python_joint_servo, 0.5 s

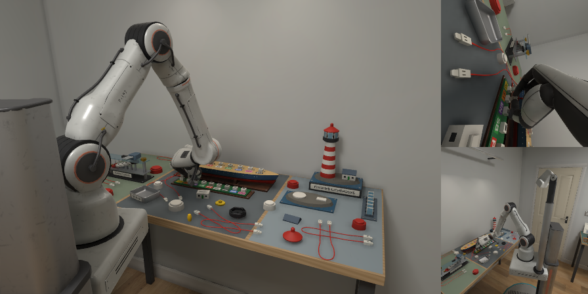R joints 33 35 119 81 64 146, 637 -135 33, 65 -8 -75, 36 91 21, 0, tips 21 53 154, 26 80 156, 9 64 89, -15 61 79, -32 60 72. Torso joints 554. Base. Camera -574 -410 534, 95 11 -29, 11 -99 -2
arm.servo_j([0.577, 0.619, 2.081, 1.414, 1.116, 2.550])
arm.gripper.move(0.000)
arm.move_thumb(0.021, 0.053, 0.154)
arm.move_index(0.026, 0.080, 0.156)
arm.move_middle(0.009, 0.064, 0.089)
arm.move_ring(-0.015, 0.061, 0.079)
arm.move_little(-0.032, 0.060, 0.072)
torso.move(0.554)
base.move(0.000, 0.000, 0.000)

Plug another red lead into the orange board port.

arm.servo_j([0.577, 0.638, 2.076, 1.428, 1.119, 2.539])
arm.move_thumb(0.028, 0.079, 0.139)
arm.move_index(0.032, 0.055, 0.140)
arm.move_little(-0.031, 0.060, 0.072)
